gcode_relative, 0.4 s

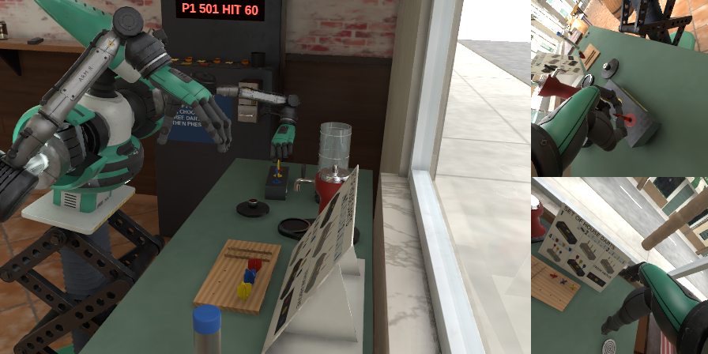R 403 -327 406, 0 0 -100, 100 0 0, 96, tips 15 -12 123, 21 106 124, 4 106 125, -13 107 122, -28 104 102. L 463 509 78, 10 -2 -99, 23 97 0, 0, tips 18 -37 105, 22 -54 108, 7 -45 63, -10 -43 56, -22 -41 51. Base. Camera 662 -1153 669, -14 92 -36, 99 16 2

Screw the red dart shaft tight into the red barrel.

T2 G91 G1 X-2.0 Y-2.8 Z0.1 A-0.6 B0.0 C-35.8 S0.0
T2 M100 (thumb) 0.9 0.2 0.6
T2 M100 (index) 0.5 -1.1 0.8
